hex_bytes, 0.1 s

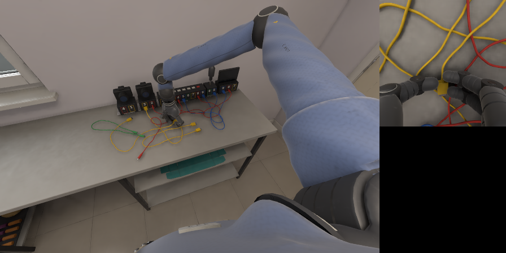R -102 695 635, 5 99 11, -80 -3 60, 11, tips 0 -19 159, 15 9 161, -15 19 159. Base. Head -19 49. Camera 707, 0 76 65, 100 0 0

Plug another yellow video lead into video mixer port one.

8058047FB800800800FFF800800800800800800800800800800800800800800
